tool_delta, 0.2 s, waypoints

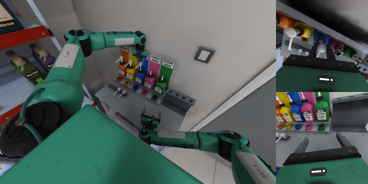R 103 625 342, 29 29 91, 95 0 -31, 100. L 23 464 718, 5 99 13, 94 0 -34, 30. Base. Camera 733, 0 76 65, 100 0 0

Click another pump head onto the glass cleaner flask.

R500500500 L500500509500500500491 B500500500
